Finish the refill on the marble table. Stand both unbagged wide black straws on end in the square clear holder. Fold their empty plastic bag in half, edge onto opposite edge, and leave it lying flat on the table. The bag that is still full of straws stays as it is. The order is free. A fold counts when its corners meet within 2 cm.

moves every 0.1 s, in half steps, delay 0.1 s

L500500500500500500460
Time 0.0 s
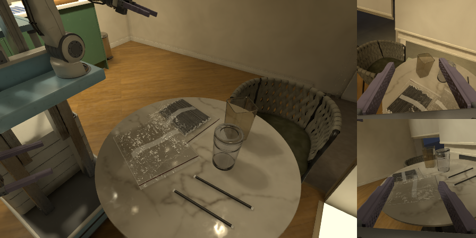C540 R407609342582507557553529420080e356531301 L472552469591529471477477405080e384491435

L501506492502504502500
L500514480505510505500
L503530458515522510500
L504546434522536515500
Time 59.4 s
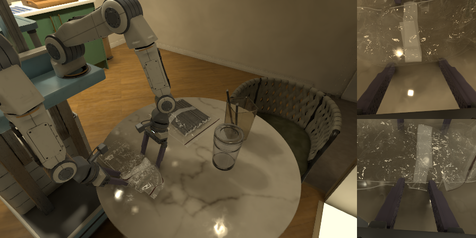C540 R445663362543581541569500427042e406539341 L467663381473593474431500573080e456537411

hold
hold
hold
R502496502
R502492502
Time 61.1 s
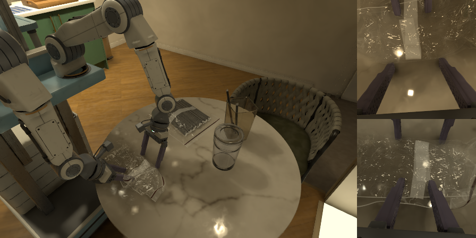C540 R449662365545579542568500427042e408540343 L467662381473593474431500573080e456537412

L507454523495500505500
L501440526493500509500
L489434525491500511500
L477434523488500513500
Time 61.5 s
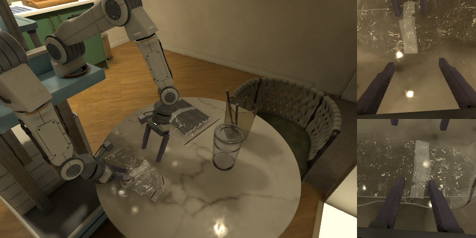C540 R449662365545579542568500427042e408540343 L468654385469591471431500573080e456531417

L460444517488500513500
L442454509488500513500
L429464504488502513500
L421470501488502513500
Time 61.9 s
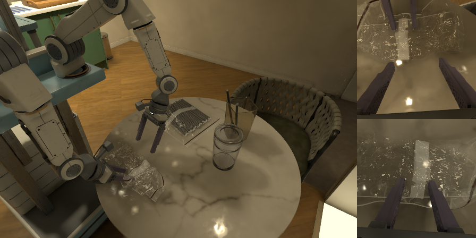C540 R449662365545579542568500427042e408540343 L460646387464586465431500573080e453525421

L419474500489500511500
L424476499491500511500
L436480498493500509500
L452486498495500507500
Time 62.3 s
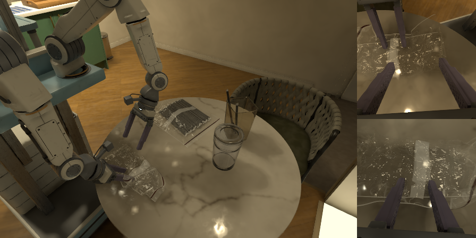C540 R449662365545579542568500427042e408540343 L449642387459582461431500573080e450521422

L470492498
hold
L494498501
hold
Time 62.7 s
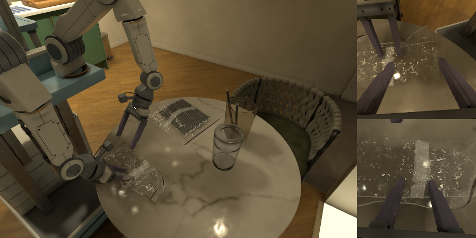C540 R449662365545579542568500427042e408540343 L445641387457581460431500573080e449520422

hold
hold
L493502493500500500460
R500502500 L484504486500500498460
L469508472502500496467
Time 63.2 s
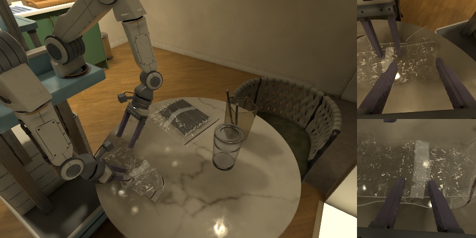C540 R449662365545579542568500427042e408540343 L444641386457581460431500573040e449520421

R500504500 L456512462505500495500
L447516455507500493500
L445520457507500493500
L454528464507500493500
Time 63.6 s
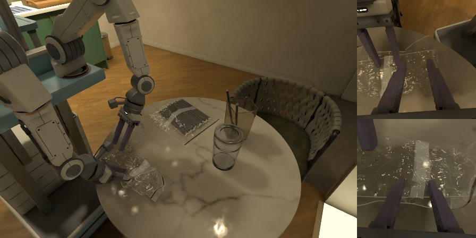C540 R449662365545579542568500427042e408540343 L437644380460584462431500573036e445520414

L465538474507500493500
L478546485
L487550494505500495500
L494548503
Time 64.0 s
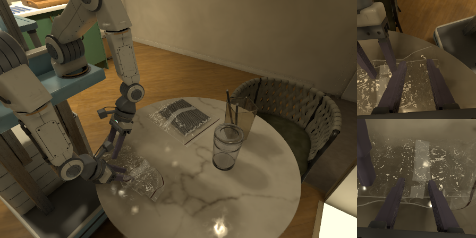C540 R449662365545579542568500427042e408540343 L432650377463586465431500573036e444523408

L497544510
L500538514
L502534514
L502532514
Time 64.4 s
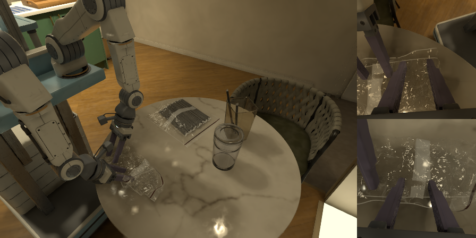C540 R449663365545579542568500427042e408540343 L432657379464587466431500573036e447528406

L504528517
L506524517
L508520515
L507516513
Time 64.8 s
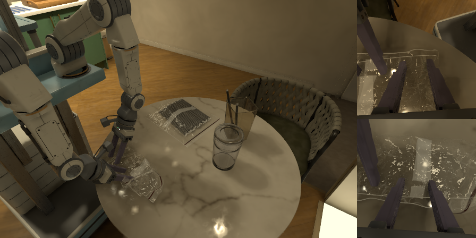C540 R449663365545579542568500427042e408540343 L433660381463586465431500573036e450532406

L507510509
hold
hold
L502502502
